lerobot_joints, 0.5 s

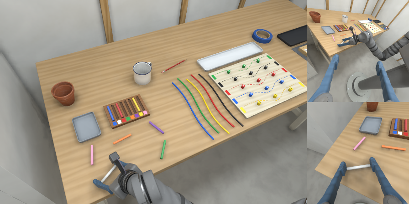R joints 5 -6 -11 119 136 96 -19, 563 -166 21, 70 -6 -71, -8 -100 0, 79. L joints 35 46 -18 122 -104 100 -51, 419 120 258, -3 -84 -54, -97 -11 22, 124. Camera 301 -14 795, 30 -53 -80, -85 -52 3
{"right_j1.pos": 4.6, "right_j2.pos": -5.7, "right_j3.pos": -11.2, "right_j4.pos": 118.9, "right_j5.pos": 135.9, "right_j6.pos": 96.2, "right_j7.pos": -18.5, "right_grip.pos": 64, "left_j1.pos": 34.9, "left_j2.pos": 46.4, "left_j3.pos": -17.7, "left_j4.pos": 121.8, "left_j5.pos": -103.8, "left_j6.pos": 99.6, "left_j7.pos": -51.0, "left_grip.pos": 100}

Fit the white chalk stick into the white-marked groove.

{"right_j1.pos": 7.2, "right_j2.pos": -4.2, "right_j3.pos": -10.5, "right_j4.pos": 120.5, "right_j5.pos": 136.8, "right_j6.pos": 101.3, "right_j7.pos": -22.3, "right_grip.pos": 61, "left_j1.pos": 34.9, "left_j2.pos": 46.3, "left_j3.pos": -17.7, "left_j4.pos": 121.8, "left_j5.pos": -103.8, "left_j6.pos": 99.6, "left_j7.pos": -51.0, "left_grip.pos": 100}
